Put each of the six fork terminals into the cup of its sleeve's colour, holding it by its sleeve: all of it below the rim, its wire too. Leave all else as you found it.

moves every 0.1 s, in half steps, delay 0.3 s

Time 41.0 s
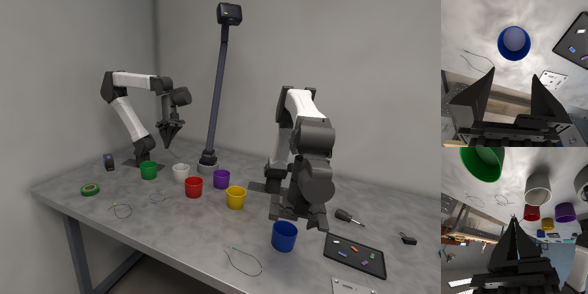C522 R459592469522584451584510554003 L554601371499600503597502474075

R521550519524534492500
R528544509522532493500
R535532494517532492500
R543526483514532493500
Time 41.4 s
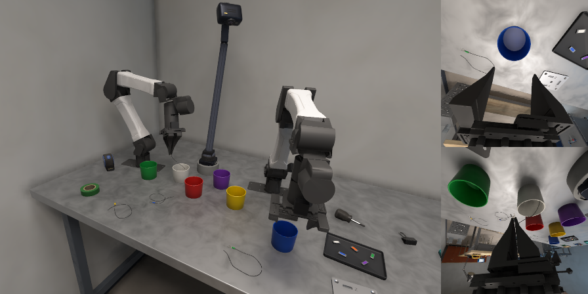C522 R462601473518590460594497535003 L554601371499600503597502474075

R544524474513532494500
R540524476511526495500
R534528481508522496500
R525536488506518494500
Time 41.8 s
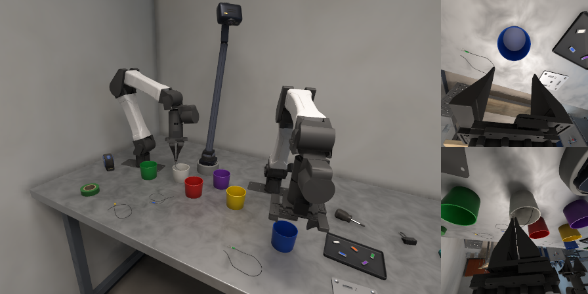C522 R469608470512594467599492512003 L554601371499600503596502474075

R514542493505514496500
R506546499506512499500
R501542503506510502500
R499528502
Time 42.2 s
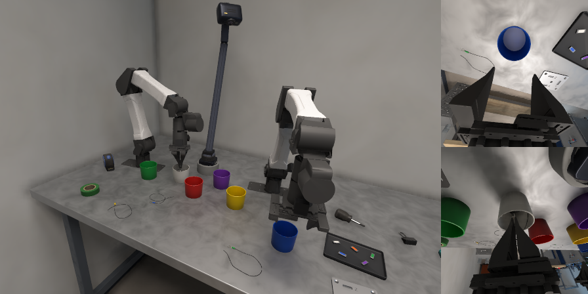C522 R473613468512594469599489503003 L554601371499600503596502474075

hold
hold
R500508500503502499510
R502504501
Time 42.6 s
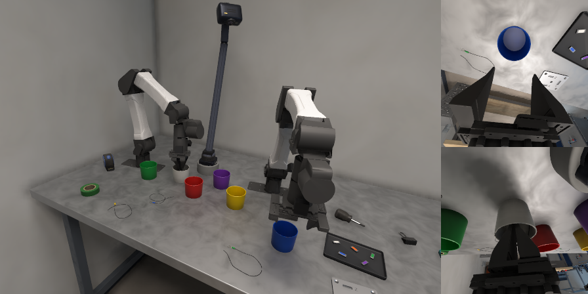C522 R473618468510595470599489499003 L554601371499600503596502474075

R502490501501502498500
R503470499
R503444492
R502426482501498496500
